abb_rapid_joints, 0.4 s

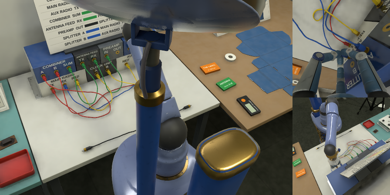R joints 2 48 -34 72 29 65 -38, 609 -202 128, 8 0 -100, 100 0 8, 3, tips 0 -8 143, 10 1 145, -11 3 145. Torso joints 504. Base. Camera -390 350 1024, 59 -34 -73, -49 -87 2
MoveAbsJ [1.9,47.8,-33.9,71.5,29.5,64.8,-37.7], vmax, fine, tool0;
g_MoveTo 3.4;
Set_thumb [0.0,-8.3,143.0];
Set_index [9.5,1.3,145.4];
Set_middle [-10.8,3.1,145.2];
Set_torso [504.0];
Set_base [0.0,0.0,0.0];

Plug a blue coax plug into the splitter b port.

MoveAbsJ [2.5,50.8,-35.8,66.1,29.7,68.2,-29.3], vmax, fine, tool0;
g_MoveTo 0.0;
Set_thumb [0.0,-3.3,140.1];
Set_index [-6.4,-3.4,136.4];
Set_middle [5.0,-2.7,136.2];
